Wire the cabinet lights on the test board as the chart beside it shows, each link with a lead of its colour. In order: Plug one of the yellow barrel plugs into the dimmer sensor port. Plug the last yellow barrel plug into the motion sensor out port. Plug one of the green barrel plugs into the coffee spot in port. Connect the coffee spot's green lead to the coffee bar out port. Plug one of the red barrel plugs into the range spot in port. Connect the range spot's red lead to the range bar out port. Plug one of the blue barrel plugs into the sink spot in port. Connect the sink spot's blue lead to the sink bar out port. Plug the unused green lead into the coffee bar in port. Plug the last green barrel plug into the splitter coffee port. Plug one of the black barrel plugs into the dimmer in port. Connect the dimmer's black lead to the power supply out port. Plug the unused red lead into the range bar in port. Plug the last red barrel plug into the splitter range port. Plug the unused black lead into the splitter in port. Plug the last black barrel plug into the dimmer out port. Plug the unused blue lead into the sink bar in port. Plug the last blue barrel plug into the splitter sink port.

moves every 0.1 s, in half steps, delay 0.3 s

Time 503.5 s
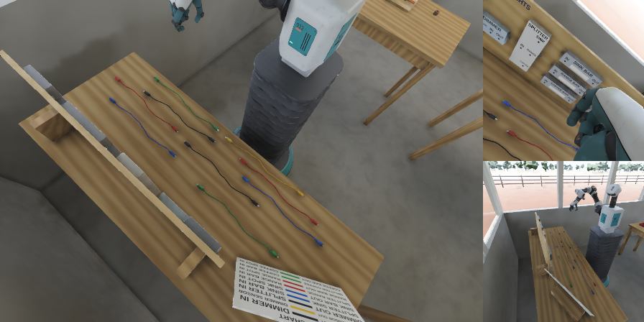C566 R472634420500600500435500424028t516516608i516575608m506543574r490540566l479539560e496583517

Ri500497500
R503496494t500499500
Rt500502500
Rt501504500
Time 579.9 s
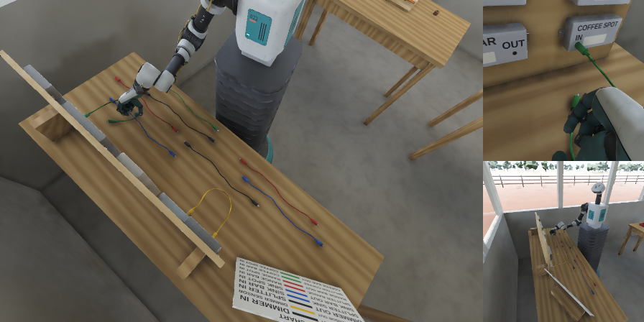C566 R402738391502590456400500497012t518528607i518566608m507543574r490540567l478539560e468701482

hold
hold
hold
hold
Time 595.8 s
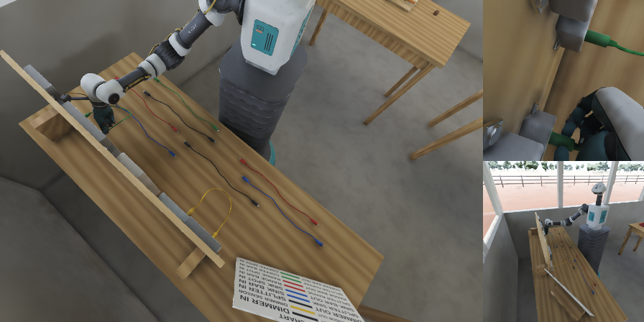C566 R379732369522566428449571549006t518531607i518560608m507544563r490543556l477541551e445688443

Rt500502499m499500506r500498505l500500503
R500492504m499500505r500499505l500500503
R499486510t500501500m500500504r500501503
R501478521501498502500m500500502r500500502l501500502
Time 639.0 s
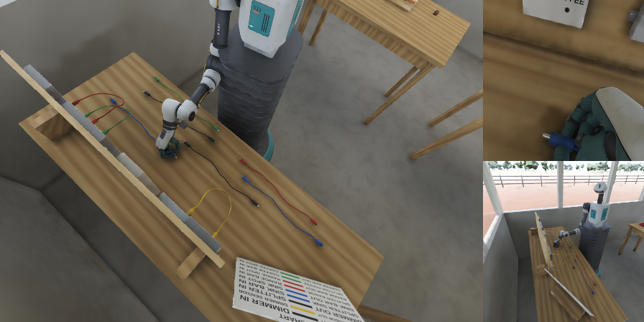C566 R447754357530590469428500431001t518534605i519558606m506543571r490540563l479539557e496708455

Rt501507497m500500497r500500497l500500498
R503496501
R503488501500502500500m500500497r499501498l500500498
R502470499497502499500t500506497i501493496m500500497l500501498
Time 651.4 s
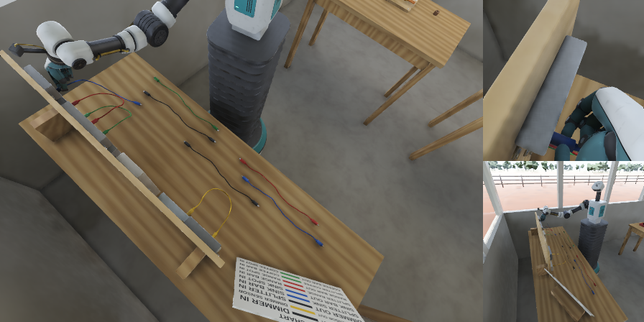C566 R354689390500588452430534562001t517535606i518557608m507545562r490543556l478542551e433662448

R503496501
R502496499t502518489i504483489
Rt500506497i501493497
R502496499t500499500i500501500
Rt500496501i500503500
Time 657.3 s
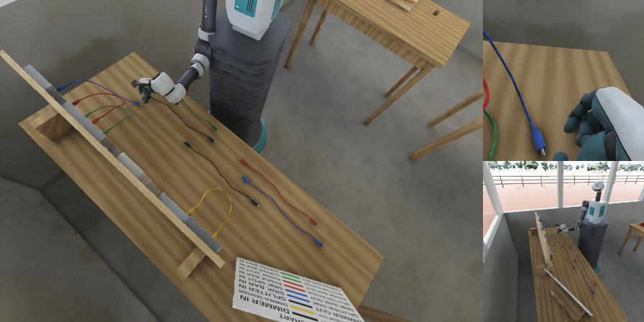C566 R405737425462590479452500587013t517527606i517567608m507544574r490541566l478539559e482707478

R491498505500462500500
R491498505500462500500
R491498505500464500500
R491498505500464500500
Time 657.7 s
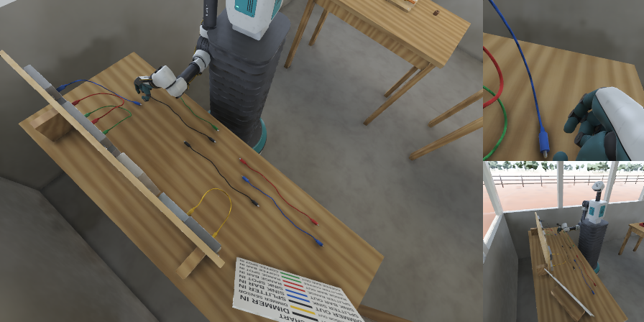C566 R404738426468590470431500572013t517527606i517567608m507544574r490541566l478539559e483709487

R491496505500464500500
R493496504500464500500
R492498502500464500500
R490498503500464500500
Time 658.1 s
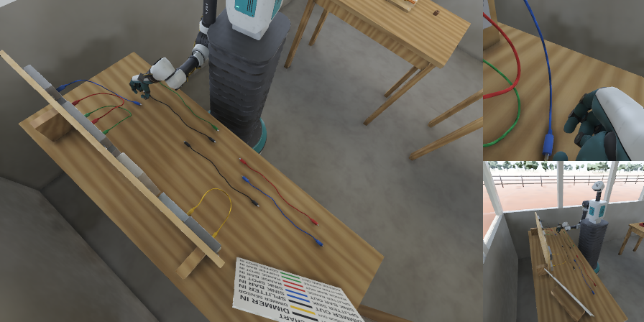C566 R402738427478590462414500550013t517527606i517567608m507544574r490541566l478539559e480710497

R490496503498464501500
R492498502498464501500
R492498502500464500500
R491496501500462500500
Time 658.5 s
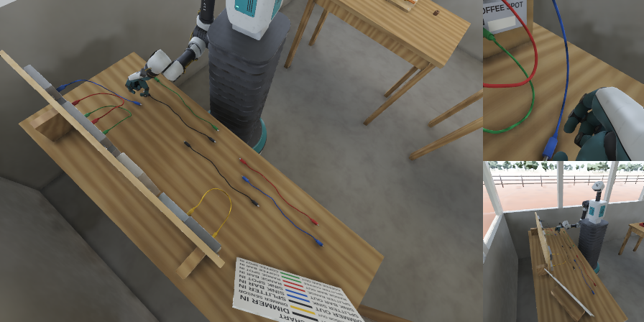C566 R400738427489590458403500525013t517527606i517567608m507544574r490541566l478539559e474710508

R492496502500462500500
R490496503500464500500
R489498502500464500500
R491498501500464500500
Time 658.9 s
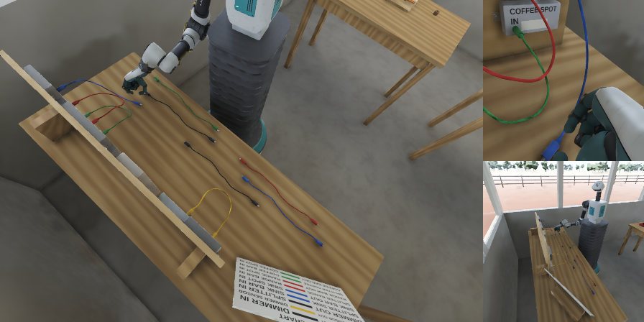C566 R398738428501590456400500497013t517527606i517567608m507544574r490541566l478539559e464706519

R491498501500464500500
R491496501500464500500
R491498501500464500500
R491498501500462500500
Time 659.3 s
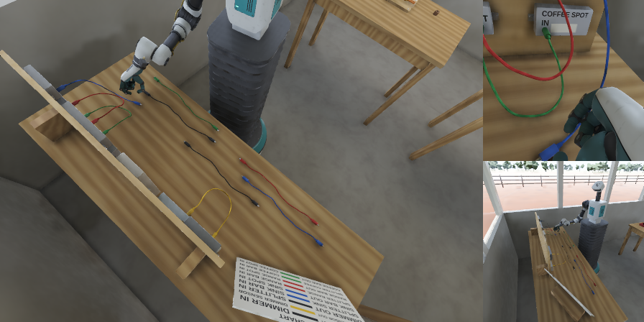C566 R397738428513590458405500470013t517527606i517567608m507544574r490541566l478539559e453700527

R491496501500462500500
R491496501500464500500
R490496499500464500500
R491498501500464500500
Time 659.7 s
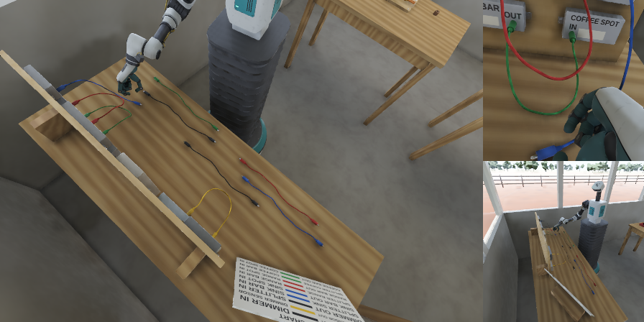C566 R395738429524590463417500445013t517527606i517567608m507544574r490541566l478539559e442692532

R491498501500464500500
R493496500500464500500
R493496500500464500500
R495496499500468500500
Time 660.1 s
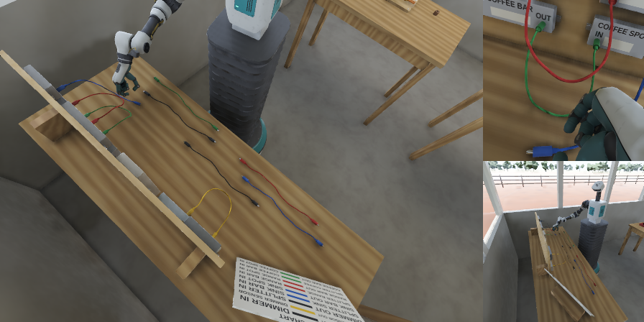C566 R393738430533590471435500424013t517527606i517567608m507544574r490541566l478539559e433685531

R495496499500472500500
R497496499500478500500
R500496500500488500500
R502496499500494500500
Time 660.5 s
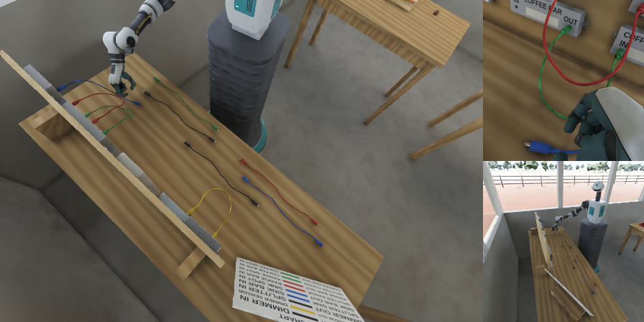C566 R391738430539590480456500410013t517527606i517567608m507544574r490541566l478539559e428683526

hold
hold
hold
hold
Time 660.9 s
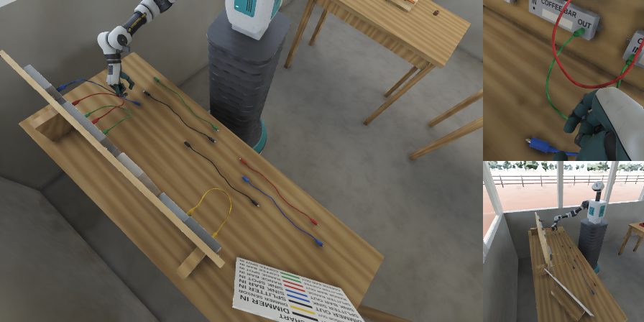C566 R390738430541590484464500407013t517527606i517567608m507544574r490541566l478539559e427682524

hold
R503500501
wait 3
R507502496
R509508492
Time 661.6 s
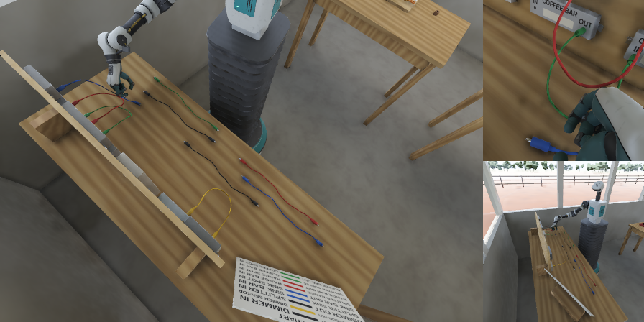C566 R390738430541590484464500407013t517527606i517567608m507544574r490541566l478539559e427682524

R515520486
R519528481
R523536479
R522536482503498501500
R516534488
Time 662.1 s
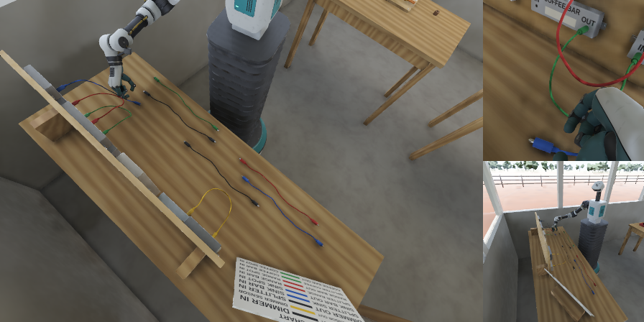C566 R393742428541590484464500407013t517527606i517567608m507544574r490541566l478539559e431687520

R508528493
R503524498
R503518501
R503512501
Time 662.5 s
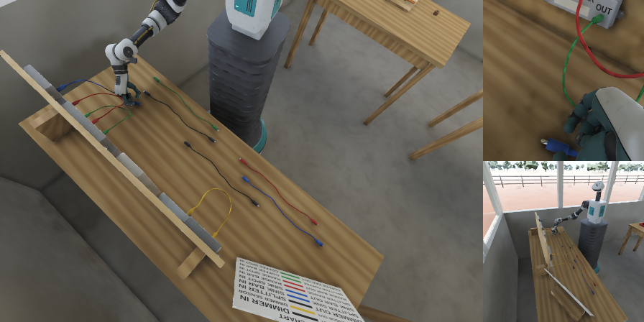C566 R396750425541590485465501407013t517527606i517567608m507544574r490541566l478539559e435692515

R502506499
hold
R503502501
hold
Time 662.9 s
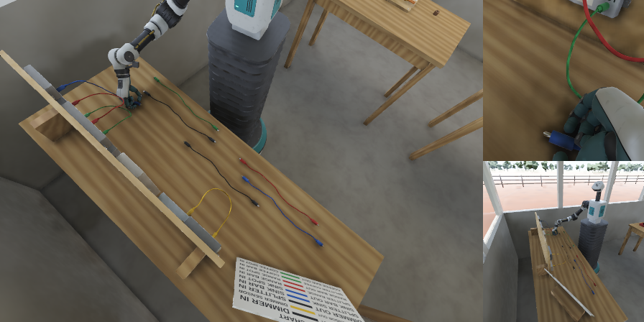C566 R396753425541590485465500406013t517527606i517566608m507544574r490541566l478539559e436693513

Rt500501501
Rt500505501i500496501
hold
Ri501495500
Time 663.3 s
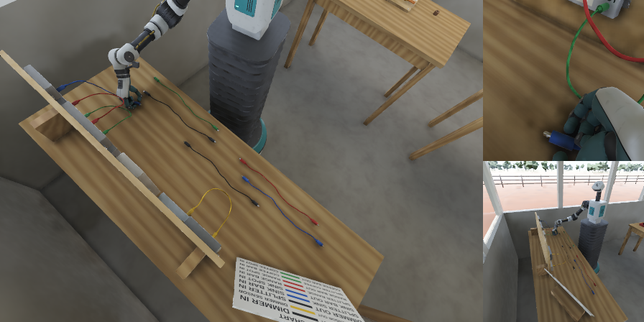C566 R396754425541590485465500407012t517527606i517566607m507544574r490541566l478539559e436694513

Ri501495500
Rt500502500i501495500
Ri500495500
Rt499503500i499500500
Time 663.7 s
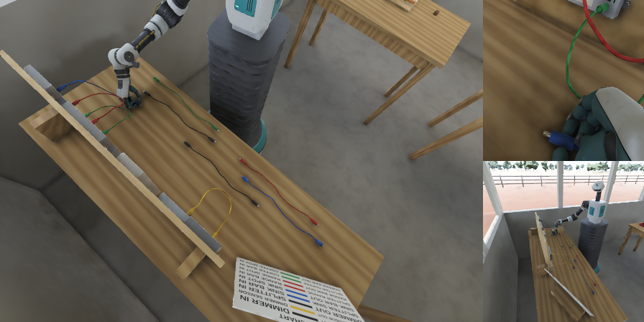C566 R396753425541590485465500407006t518532606i518561608m507544574r490541566l478539559e436693513

Rt499502499i500497499r500500499
Rt500506497i501493497m500500497r500500497l501500498
Rt501509495i502490495
Rm500500497r500500497l501501497
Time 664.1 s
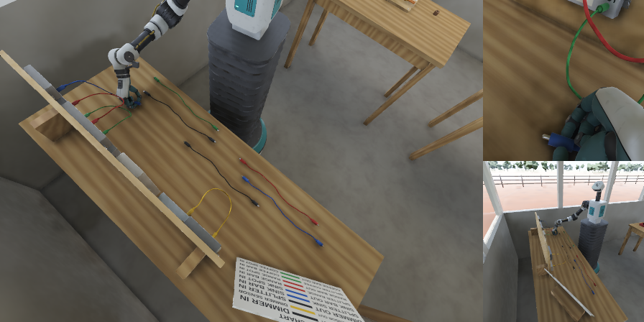C566 R396754425541590485465500407003t518533606i518558608m507544574r490541566l478539559e436694513

Ri502491496m500500497r500500497
Rm500500497r500500497l501500498
Rm500500497r500500497l500500498
hold
Rt500509496m500500497r500500497l500500498
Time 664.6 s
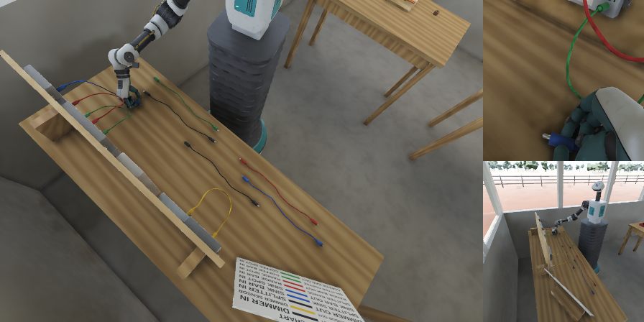C566 R396754425541590485464500407001t519534606i519557607m507544569r490541562l479540556e436694513

R503498501
R503490501500502500500m500500497r500501497l500501498
R503476501499504498500
R503454501499504498500t500507497i500492496m500501498l500501498
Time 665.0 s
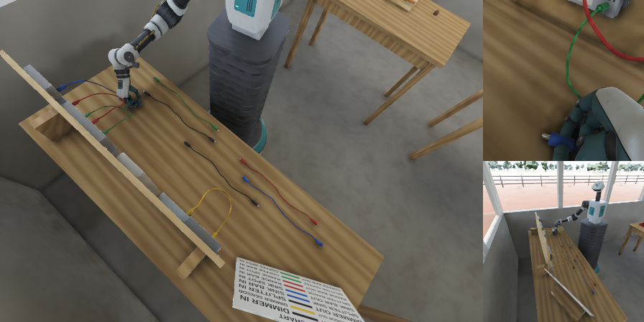C566 R396754425541590485464500407001t519534606i520557607m507544566r490540559l479540553e436694513

R503438501498506497500t500504498i500494498r499501499
R503434501498512497500i500495498l500501499
R503440501500516496500r499501500
R503456501500522496500i501494497r500501500
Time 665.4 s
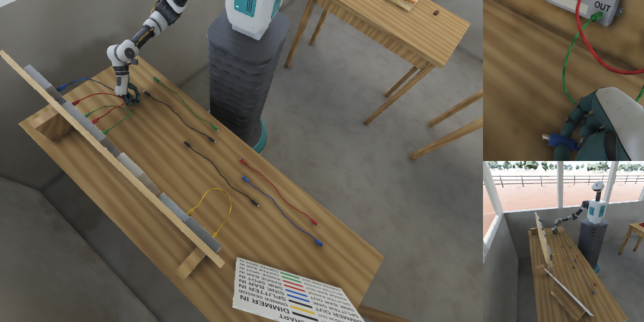C566 R396746425541589483461500408002t518534606i518557608m507545563r490542557l479541551e434691518

R501474502498528497500
R503488501499532498500
R505494501499532498500
R505496501497534499500
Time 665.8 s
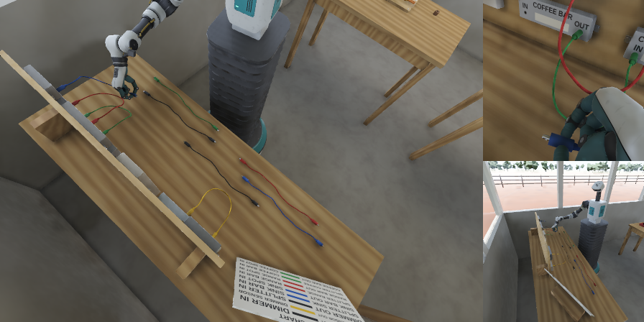C566 R396736425540588475447500415002t518534606i518557608m507545563r490543556l478542551e432687526

R503498501497534499500
R504500500499530498500
R504498500499526498500
R503498501499518498500
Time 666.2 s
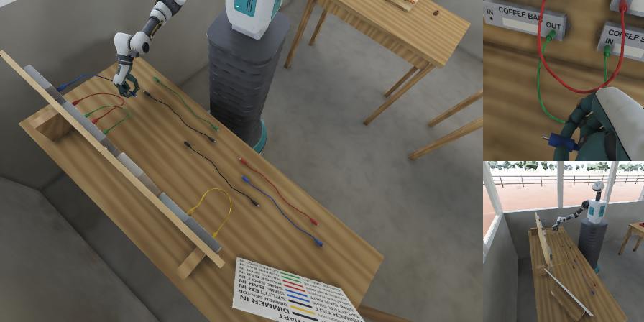C566 R396736425534587465427500431002t518534606i518557608m507545563r490543556l478542551e438690530

R502498499500510500500l500500501
hold
hold
R502498499500500500500
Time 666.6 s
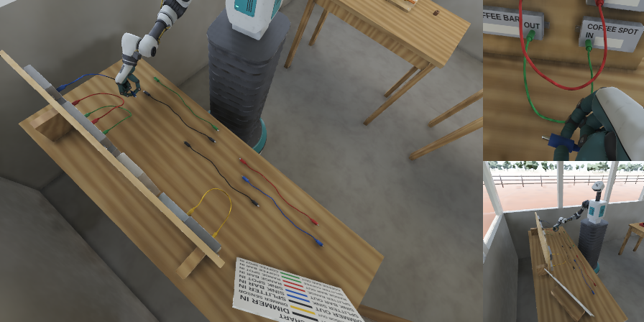C566 R396736425529587460418500442002t518534606i518557608m507545563r490543556l478542551e442693530

hold
R504498500 B501500499
R505496501 B502499499
hold
R502498499
hold
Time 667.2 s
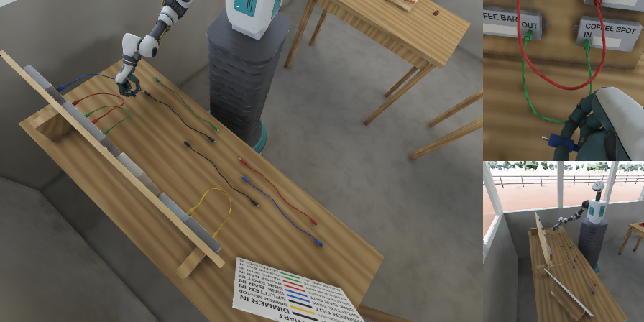C566 R397736425529587459418500443002t518534606i518557608m507545563r490543557l478542552e442693530

hold
hold
hold
hold
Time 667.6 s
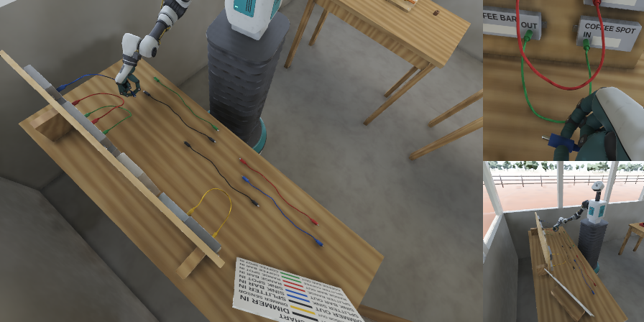C566 R396736425529587459418500443002t518534606i518557608m507545563r490543557l478542552e442693530

R501488495502504499500
R500476488502508499500
R501458478503516498500
R500442469507522496500
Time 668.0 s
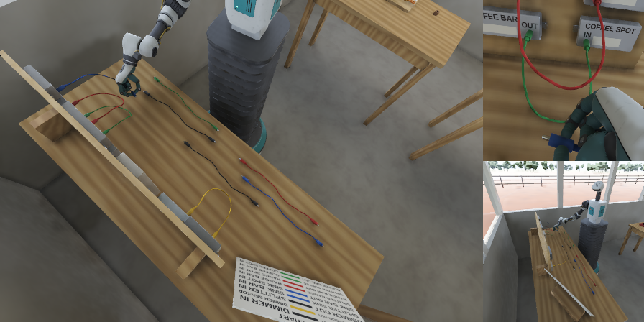C566 R396735425529587459417501444002t518534606i518557608m507545563r490543557l478542552e442693530

R501428462508528493500
R500418458509532492500t500505498
R499414456508534490500
R498416454508534490500t500506497i501493496l501500499
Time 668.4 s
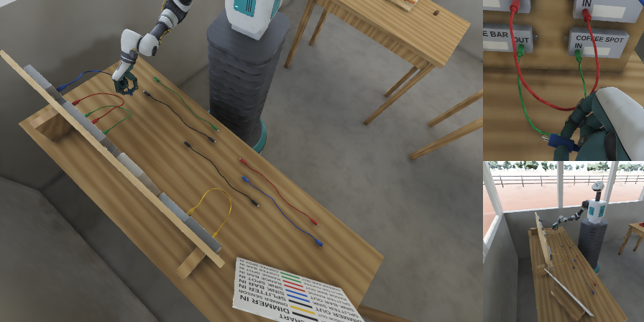C566 R396724419525587458410506457002t518534606i518557608m507545563r490543557l478542552e443696521

R499420456508534490500t501507497i502492496
R499426456508534490500t501508496i502491495
R499438456505534490500t501509496
R500452458504534488500t501510495i502490494
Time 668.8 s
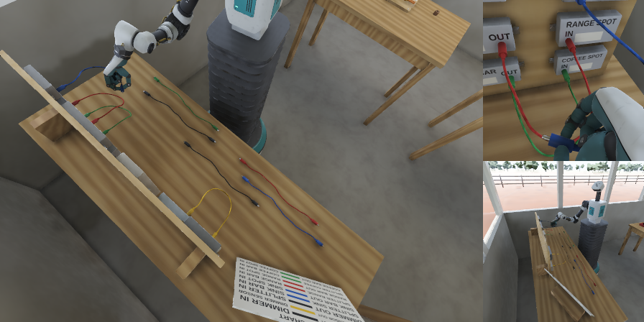C566 R395706410521588457403514482002t518534606i518557608m507545563r490543557l478542551e446700496

R500462458504534488500t501507497i501493496r500501499
R500468458504532488500t500506497i500494497
R500470458503534489500t501505498i499495498
R498470459501534490500
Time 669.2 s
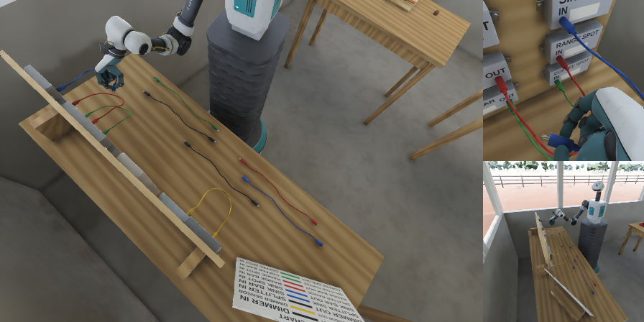C566 R394696401517588456403523508002t518534606i521557608m507545563r490543556l478542551e450696471

R498472459501534490500r500499500
R495474461502534492500l500500501
R490482464500534496500
R485486464498534497500
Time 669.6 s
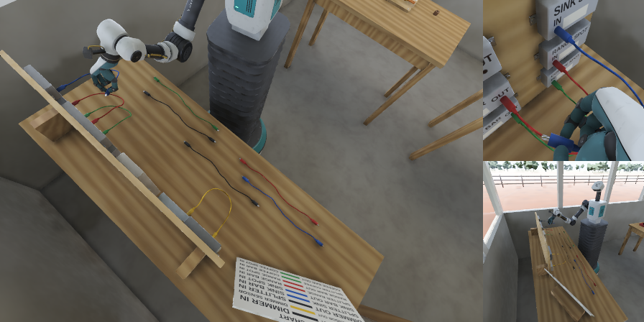C566 R393690391513587453411531533002t518534607i519557609m507545563r490543556l478542551e452688455

R483492468499532498500
R483494473500526500500
R487496482500518500500
R494496490498512501500
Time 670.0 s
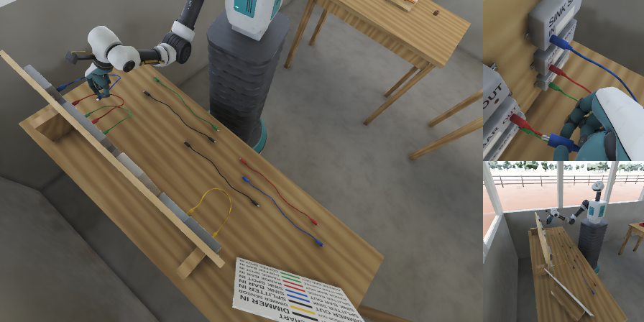C566 R389688383504587451423534554002t518534607i519557609m507545563r490542556l478542551e453679445

R498496497
R503496501500502500500
hold
R503496501
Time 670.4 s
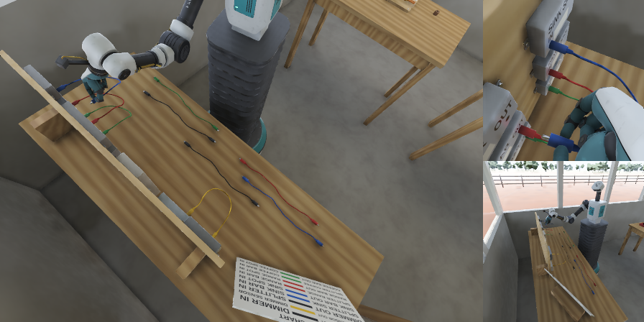C566 R387688380499587450429534561002t518534607i519557609m507545563r490542556l478542551e452676442

hold
R498496497t500506497
R494496490500502500500
R487496482498504501500i501494497r500501500l500500499
R480496475498504501500
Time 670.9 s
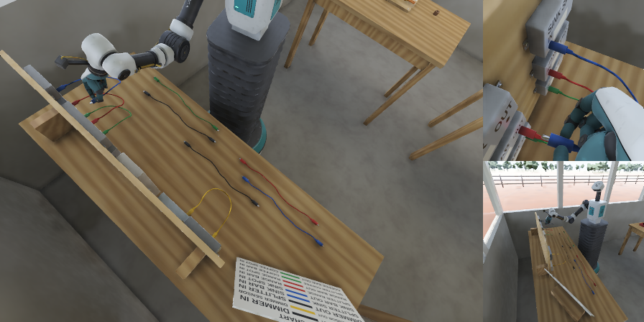C566 R387688380499587450429534561002t518534607i519557609m507545563r490542556l478542551e452675442

R476494472500504500500
R477494474501504502500
R484494482501504502500
R492496486500504500500
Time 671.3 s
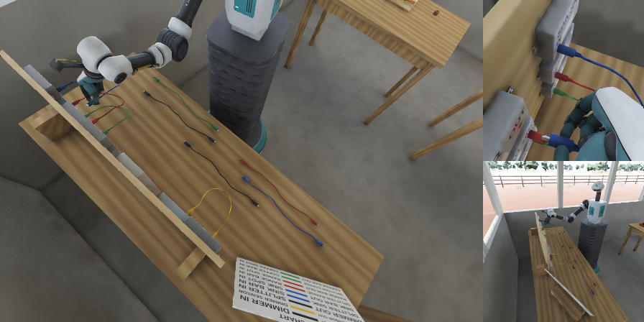C566 R383688375498587450430535563002t518534607i519557609m507545563r490543556l478542551e450669439

R495496491
R499494494t502506497
Rt503507497i501493496
Rt503508496i501491495
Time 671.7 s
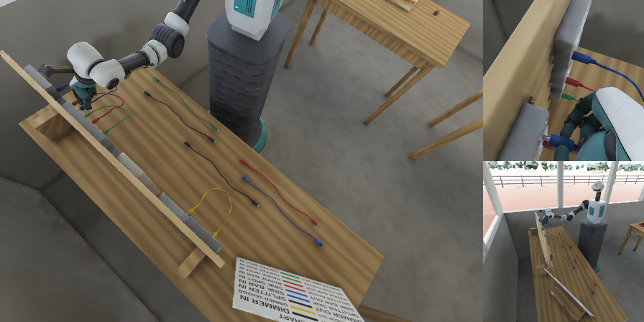C566 R379688371496587451432534565002t517534606i519557609m507545563r490543556l478542551e448663436

Rt502509495
Rt503511495i502490495
Rt503512494i502489494
hold
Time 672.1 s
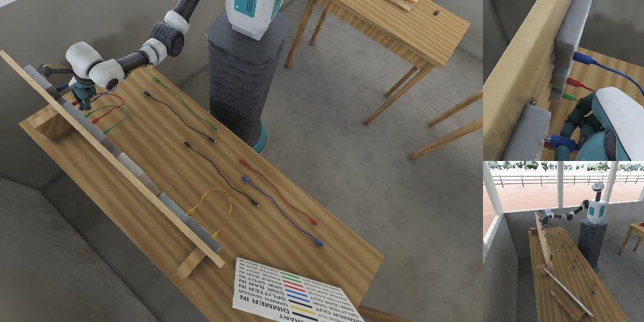C566 R379687371496587451432534565002t517534606i518557608m507545563r490543556l478542551e448663436

R500496496500502500500t504518490i504483489l501500501
R498496492500504500500t504523485i505478484
R495496489502508499500t504524485
R491496485503510498500
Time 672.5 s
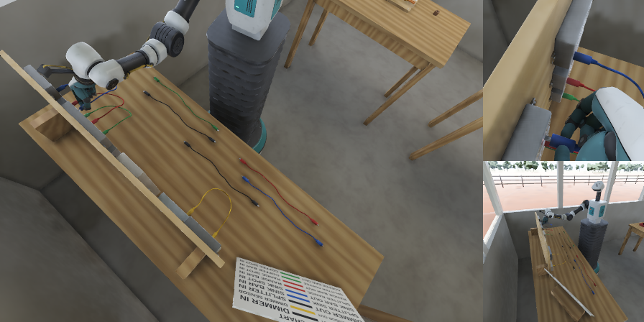C566 R379687371496587451432534565002t517534606i518557608m507545563r490543556l478542551e448662436

R490496483503510498500t505524485
R489496481502510499500
R490498483t506523485i506477482l500500499
hold
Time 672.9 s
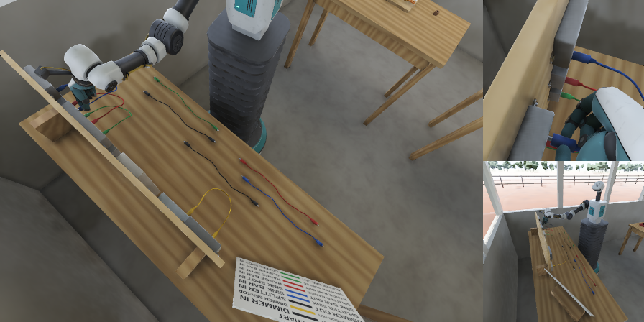C566 R378687370494588453437534570001t515535606i518557608m507545563r490543556l478542551e447656433

R495498489
R495498489500500500500
hold
hold
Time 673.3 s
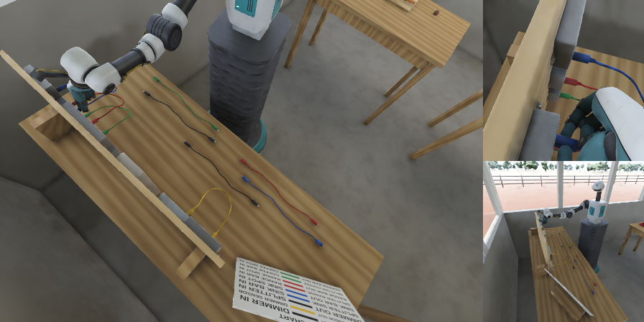C566 R377687369493588453440533572001t514535605i518557609m507545563r490543556l478542551e447653432

R498498492498494501500
R498498497495488503500
R500500500495486503500
R503498505497486502500
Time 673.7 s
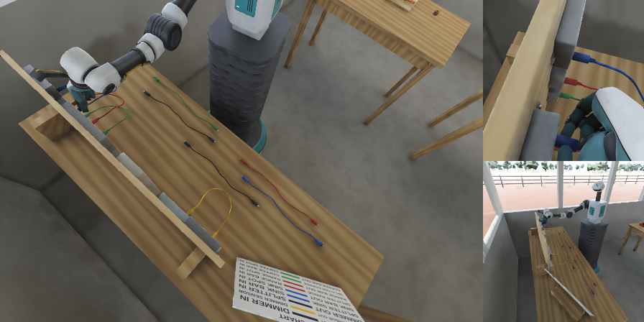C566 R377687369493588454440533572001t514535605i518558609m507545563r490543556l478542550e447654432

R504498507498490501500
R504498507499494503500
hold
hold
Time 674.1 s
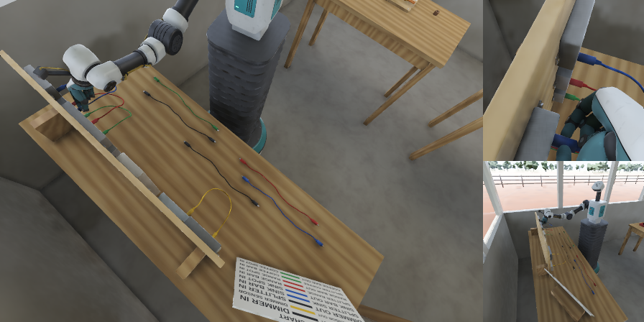C566 R377687369496587450432535565001t516535606i518557608m507545563r490543556l478542550e448661435

hold
R501498502
R500498500t502519489i504482488
Rt500507497i501493497
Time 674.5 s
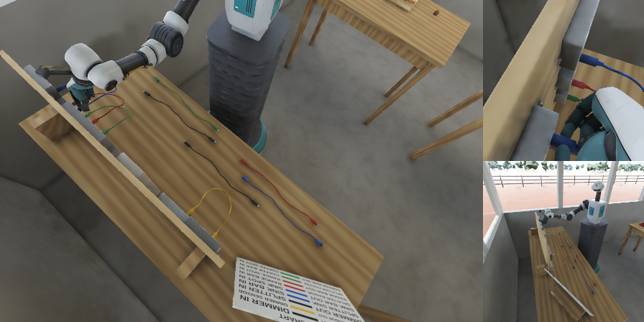C566 R377687369496586450431534564001t517535606i518557608m507545563r490543556l478542550e448662436

Rt500499500i500501500
Rt501497500i500503500
Rt501495500i500505500
Rt501491500i499510499m500499505r500498503l500499503
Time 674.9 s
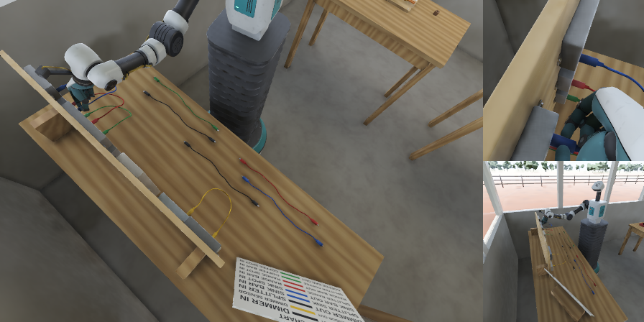C566 R377687370496586450431534564002t516534606i518557609m507545563r490543556l478542550e448662436

R503496501t500491500i499508499m500498507r500499503
Rt500497500i499504499m500498508r500498506l501498506
Rt500502500m500500506r500499503l500499503
R505490504
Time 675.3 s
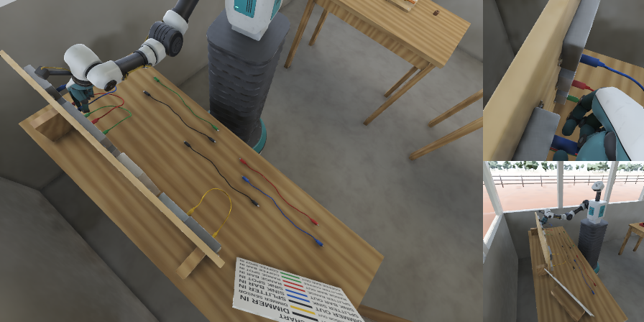C566 R377688369496586450431534564015t517525606i518566608m507544567r490542558l478541553e448662436

R505484509m500501502r500500502l500500502
R507474515500498500500r499500503
R509464523498494501500r500500502
R520458532499490505500r500500502l500500502
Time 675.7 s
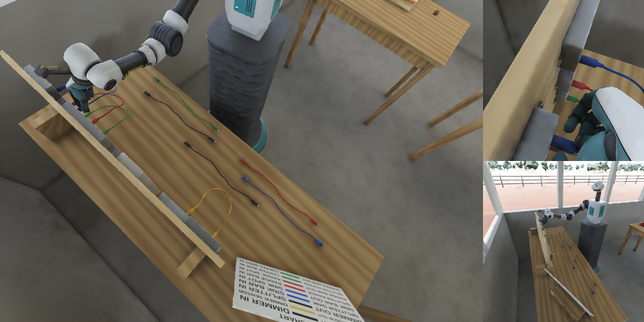C566 R377686370496586450431534564013t517527606i517567608m507543573r490541562l478540556e448662436

R531456540498484508500
R540456543496476512500l501500501
R547460546495470515500r500499501
R551478549493468516500
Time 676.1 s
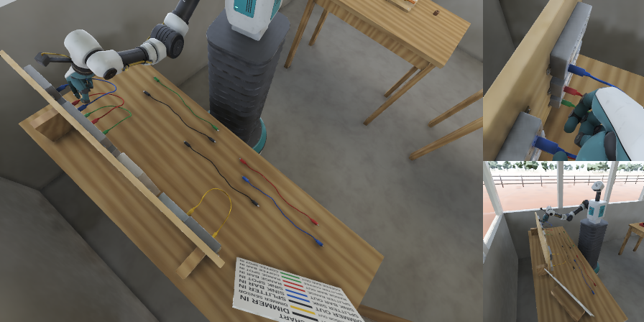C566 R381678376497586448425532558013t517527606i517567608m507544574r490541565l478539559e448668439

R551496549490470515500
R548520548490468515500
R547534546489468513500
R545542543490472511500
